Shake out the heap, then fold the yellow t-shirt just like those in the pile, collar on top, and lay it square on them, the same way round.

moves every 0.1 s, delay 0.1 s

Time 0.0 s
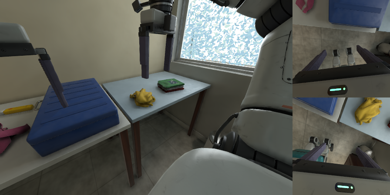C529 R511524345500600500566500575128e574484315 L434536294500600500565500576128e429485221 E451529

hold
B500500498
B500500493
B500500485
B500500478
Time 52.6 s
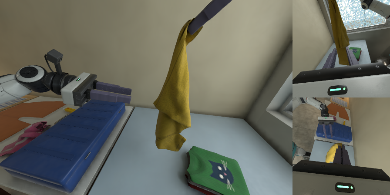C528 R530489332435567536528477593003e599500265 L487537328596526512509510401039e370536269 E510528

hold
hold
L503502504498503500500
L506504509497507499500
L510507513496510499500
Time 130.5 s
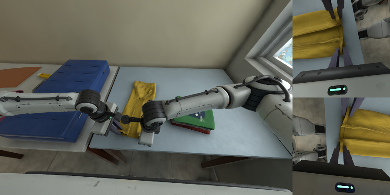C550 R498627295487599508519494598016e580550299 L465627302515599503481506402016e383547284 E503550

R501503504 L500502503
R501503504500500500495 L500502503499500500494
R502503504500500500495 L501502504499500500494
R502503503 L501502503
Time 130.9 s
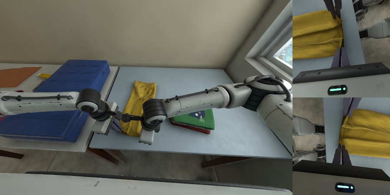C550 R498627297487599508519494598005e580550299 L465627303515599503481505402004e384547284 E503550

R502503503 L500502502
hold
R501503502500500500490
hold
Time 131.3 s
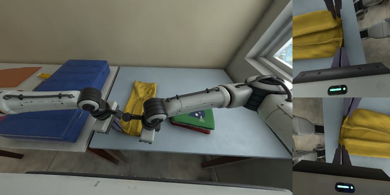C550 R498627297487599508519495598005e581549299 L466627304515599502481505402004e384547285 E503550

hold
R501498500 L499498501501500500500
R501493500501501500500 L499492500
R501485499502500500500 L499484498502500499500
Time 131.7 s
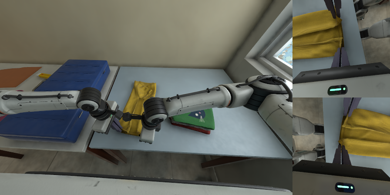C550 R498626297487599508519495598004e581549298 L465626304515599503481506402004e384546284 E503550

R500479498503500500500 L499479497502500498500
R500477498503500500500 L499478497502500498500
R500478498503500500500 L499478497502500499500
R500478497 L500477497502500499500
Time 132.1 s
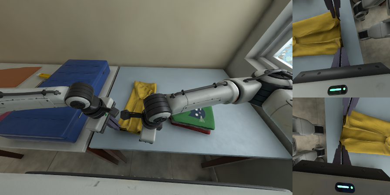C550 R498617296487598512519490598004e581545299 L465617303517598506481510402004e381543282 E503550

R499477496501500500500e499485502 L499477497
R499478496501500500500e499484502 L499478497501500499500
R500478497501500500500 L499478496
R500478496501500500500 L499478496501500500500e497488498
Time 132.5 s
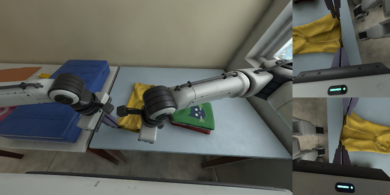C550 R498607295486598515519488597004e581539300 L465607301519598509481512403004e379539280 E503550

R499478496501500500500 L500478496
R499478496501500500500 L500478496501500499500
R499478497501500500500 L499478497
R499478497501500500500 L499478497
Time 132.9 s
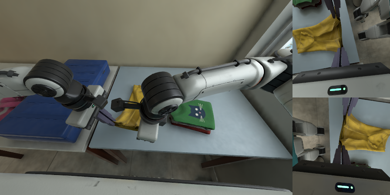C550 R498596293486598516519487597004e580533300 L464596300520598510481514403004e378534279 E503550

R499478497 L500478497
R500478497 L500478497
R500478497 L499478497
R499477497 L499478497
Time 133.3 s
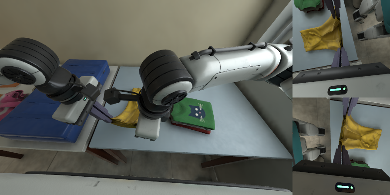C550 R498586292486598517519486597004e579527300 L464586298520598510481514403004e377530278 E503550

R499478497 L500478498
R500483498 L500482498
R500488499 L500488498
L500494500
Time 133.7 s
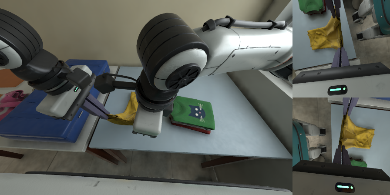C550 R497578291486598517519486597004e578522299 L464577297520598510481514403004e378526278 E503550

R500498500
L500500500
hold
hold
hold
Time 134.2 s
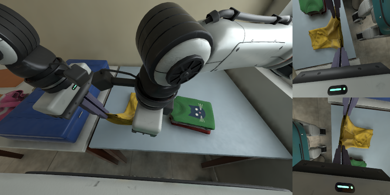C550 R497577291486598517519486597004e578521299 L464577297520598510481514403004e378526278 E503550

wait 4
R500496500 L500496500
R500491500 L500491500e500493499
R500489500 L500489500
R500490500 L500490500
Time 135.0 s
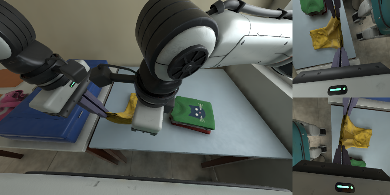C550 R497574291486598517519486597004e578520299 L464574297520598510481514403004e378524278 E503550

R500490500 L500490500
R500490500 L500490500
R500494500 L500494500
L500498500
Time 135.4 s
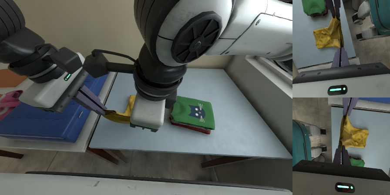C550 R497570291486598517519486597004e578518299 L464570297520598510481514403004e379522278 E503550

hold
hold
R500500500
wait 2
R501503505 L501503505
R502506511499500500500e508505500 L502507511499500500500
R504510518498500501500e511509499 L504510518497500500500
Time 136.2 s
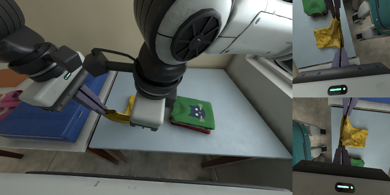C550 R497570292486598517519486597004e578518299 L464570298520598510481514403004e379522279 E503550

R505512522497500501500e513512499 L505512522497500500500
R506513524497500501500 L505513524498500501500
R505512524497500501500 L505512524498500501500
R505511524497500501500 L505512525497500501500
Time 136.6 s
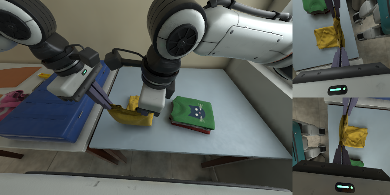C550 R500576300485598512519491598004e583523298 L466576307519598506481509402004e382525283 E503550

R505511525497500500500 L506511525497500500500
R506511525497500500500 L506511525497500500500
R505510525497500501500 L505510524496500501500
R505510525496500501500 L505510524496500501500
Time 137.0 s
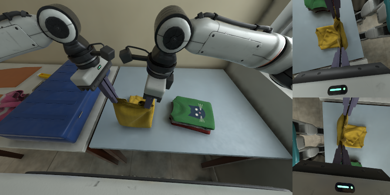C550 R502581311484598507519496598004e586528298 L469581318518598500481504402004e388528289 E503550

R506511525496500501500 L506511525497500501500
R505512523497500501500 L505512525497500501500e516501512
R505513523497501501500 L505513523497499501500
R505514523497500500500 L505513523498499500500
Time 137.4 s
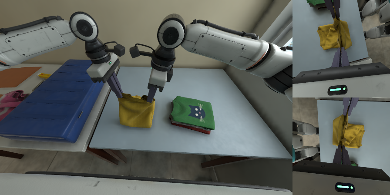C550 R504585322482598501519503598004e586533298 L471586329516598494481497402004e396529296 E503550

R504516523498500500500 L505516523498500500500
R504517522498500501500 L504517523498500500500
R504518521498500501500 L504518521498500501500
R504518520498500500500 L504519520498500501500
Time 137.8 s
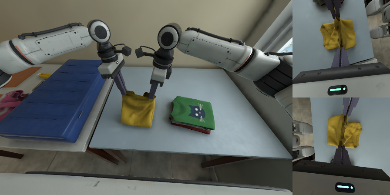C550 R507593333482598496519508598004e584537299 L473592339516598489481492402004e403532300 E503550

R504518518498500500500 L504519518498500500500
R503519517498501501500e494505501 L503519517498500500500
R503520516 L503519516
R503520514498500500500 L503520514499500501500
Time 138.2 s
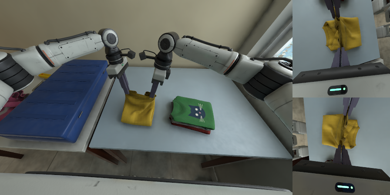C550 R508601341481598492519512598004e580540300 L475601347515598485481488403004e412536304 E503550

R502520513498500500500 L502520513498500501500
R502519512498500500500 L502520511498499500500
R502519510 L502519510499499500500
R501518508499500501500 L502518509499500501500
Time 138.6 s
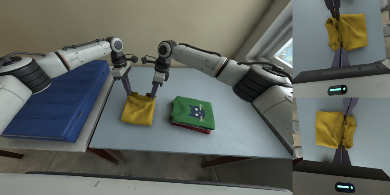C550 R509610347480597489519515597004e575544300 L476610353515597482481485403004e419541306 E503550

R501517507 L502517508
R501516506499500500500 L501517506500500500500
R501515505 L500516505499500500500
R500512504 L501512504e510502501
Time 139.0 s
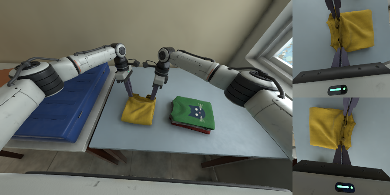C550 R510618350480597487519517597004e571548301 L477618356514597481481483403004e425545307 E503550

R501509503 L501508502
L500503501
hold
hold
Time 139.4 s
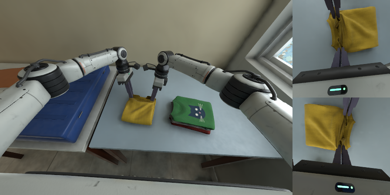C550 R510622351480597487519517597004e569550301 L477622358514597480481483403004e428546308 E503550

R500500500499500500500
hold
hold
hold
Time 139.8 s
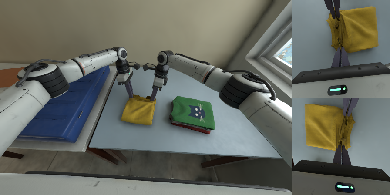C550 R510622351480597486519517597004e569550301 L477622358514597480481483403004e428546308 E503550

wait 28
R500501501501500500510 L500501501501500500510
R500501502502500500520 L500501502502500500520
R501501503503500500500 L501502504503500499500
R501502505504500499522 L501502506504500499522
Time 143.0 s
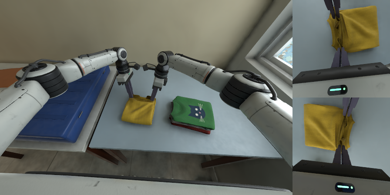C550 R510622352480597489519515597004e569550301 L477622358514597482481485403004e428546308 E503550

R502503508505500499500 L502502508505500499500
R502502510506500499500 L502502510506500499500
R503502512507500499500 L502502512507500499500
R502501513507500499500 L502501513507500498500
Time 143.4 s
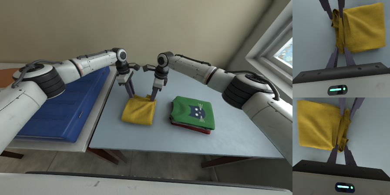C550 R511623356481598497519507598026e571550300 L478623362516598490481493402026e426546307 E503550

R502499513507500499500 L503499513507500498500
R502496513506500498504 L503496513507500499504
R502491511505500499500e501491502 L502491511505500499500
R501486507503500500514 L501487507502500499514
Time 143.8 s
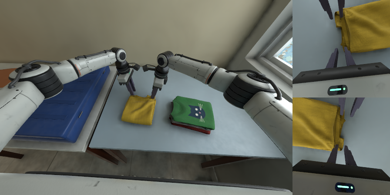C550 R512622361484598506519497598026e572549300 L479622368518598500481504402026e424546307 E503550

R501483501499500500500 L499483501499500500500
R499482495497500501510 L499481495497500501517
R498483491496500501500 L499483492496500501500
R499486490495500500500 L499487490496500501500
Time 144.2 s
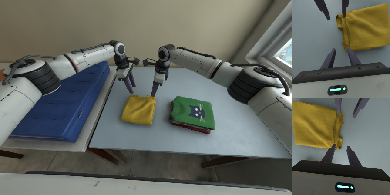C550 R512614361483598505519498598048e573545301 L479614367518598498481502402048e424543307 E503550

R499492494 L499492494
L499498498499500500500
hold
hold
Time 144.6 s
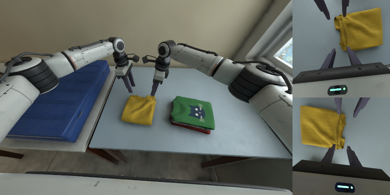C550 R512611359483599502519502598048e572543301 L478611365517598495481499402048e423541307 E503550

R499504499499500500503 L500503498499500501500
R498507497497500499509 L501506496498500503506
R498510496495500497500 L501511495496500504500
R498512496494500497512 L501513495495500505508
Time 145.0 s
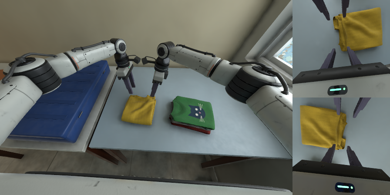C550 R511613358484599498519505598048e571544301 L479613364514599493481496402048e425541308 E503550

R499514497495500497500 L501514496497500505500
R500514499497500498500 L500514497498500503500e511502502
R500514500 L500514499
R500514500 L500513501
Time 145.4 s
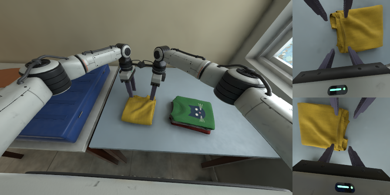C550 R511619357487599492519511598060e563546302 L479620363509599488481490402056e431543309 E503550

R500512500 L500513500
R500511500 L500511500
R500509500 L500508500
R500507501 L500507500
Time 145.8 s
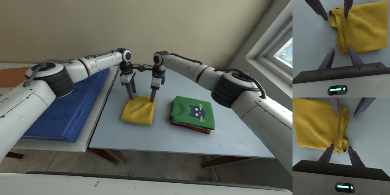C550 R511625357488599492519510598060e562549301 L479625363509599488481490402056e433546308 E503550

R500504501 L500505500500500501500
R500502500 L500503500
R500502500 L500502500500500500500
hold
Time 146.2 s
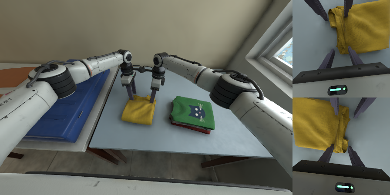C550 R511626357488599492519510598060e561550301 L479626363508599488481489402056e434547308 E503550

hold
R500501499500500500493 L500502499500500500493
R499501497499500500486 L500502497499500500487
R499502496 L499502496
R499502496499500500480 L499502496499500500481
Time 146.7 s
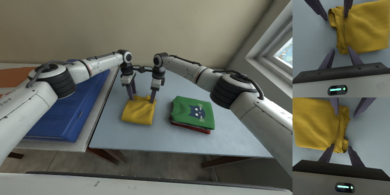C550 R511626356488599491519511598060e562550301 L479626362508599487481489402056e433547308 E503550

R500501497 L499502496
R500502497499500500493 L499502497500500500491
R499503496 L499503497499500500500
R499503496499500500493 L499503497499500500493
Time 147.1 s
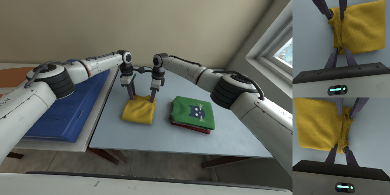C550 R510626355487599490519512597033e562550301 L478626360508599486481488403031e432547308 E503550

R500502496 L499503496
R500503497499500500493 L499504497499500500494
R499503496 L499504496
R499503496499500500493 L499504496499500501493
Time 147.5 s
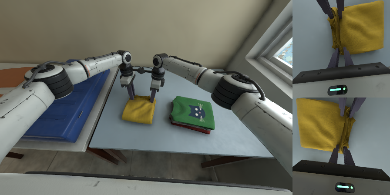C550 R510626353487599489519514597019e563551301 L478626359508598485481486403019e431547308 E503550

R500503496 L499504496
R500504496499500500493 L499504496499500500493
R499503495499500501493e503500501 L498504495499500500493
R499504495e504499501 L499506496499500500500
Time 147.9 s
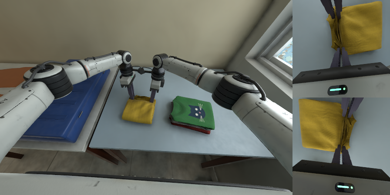C550 R510626352487598488519514597007e564551301 L478625358508598484481485403006e430547308 E503550

R500504497499500500500
L499505497
hold
hold
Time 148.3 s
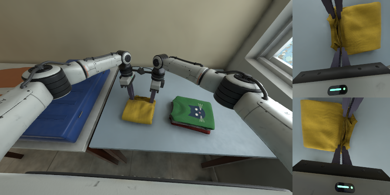C550 R509626351487598487519515597007e565550301 L478626357508598484481485403006e430547308 E503550

hold
R500500498 L499502498
R500496497 L499497497499500500500
R500490496500500501500 L499491496499500499500
R499484495 L499485495
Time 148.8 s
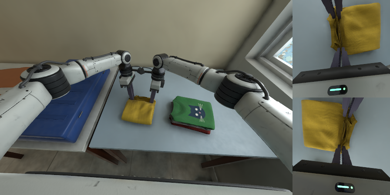C550 R509625350487598487519515597007e565550301 L478625356508598483481485403006e429546308 E503550

R499482494500501502500 L498482494500500499500
R499482492 L499482493500500498500
R499482491500500501500 L498482492
R498481490501500501500 L498481491500500499500e488488499
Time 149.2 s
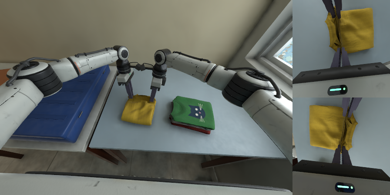C550 R509618347484598488519515597006e571547301 L477618354510598483481485403006e423544307 E503550

R498480487 L498480488
R498478484501500500500 L497478485501500499500
R497477481502500500500 L497477482501500499500
R496477479 L496476480501500499500
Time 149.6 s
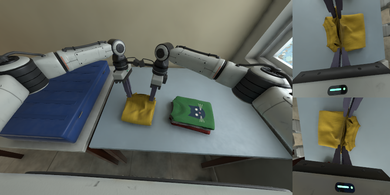C550 R508609341483598490519514597006e576544300 L476609348511598484481487403006e416539306 E503550

R496479478501500500500e512487498 L496478479501500499500
R496480480502500500500e511487498 L497480481501500499500
R498484485 L498485485501500499500
R498490490501500501500 L499490491501500499500
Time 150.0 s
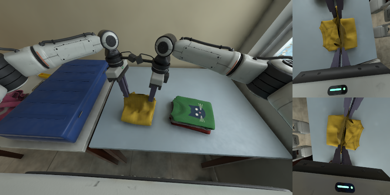C550 R506598332484598493519510598006e582538299 L475598340513598487481490402006e407535302 E503550

R500498497 L500497498
R501505504499500500500 L501504505e503498501
R502513511498499500500 L502513511498500500500
R503518515498499500500 L503518517
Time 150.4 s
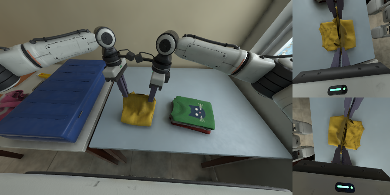C550 R506597331483598494519509598006e583538299 L474597338514598488481491402006e405534302 E503550

R504521516498500500500 L504522518498500501500
R504521516 L504521517
R503519513499500500500 L503519513499500500500
R502516510 L502517511499500500500
